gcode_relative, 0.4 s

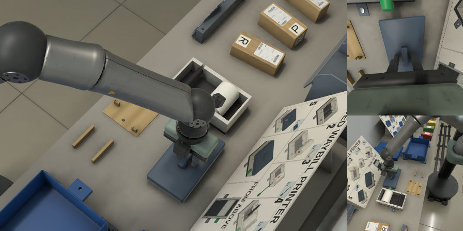R 409 -505 43, 0 0 -100, 6 -100 0, 33. Base. Camera -92 -783 1245, 41 27 -87, 62 -78 5

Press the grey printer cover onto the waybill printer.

G91 G1 X-0.2 Y0.1 Z-0.3 A0.1 B0.0 C-0.5 S0.0
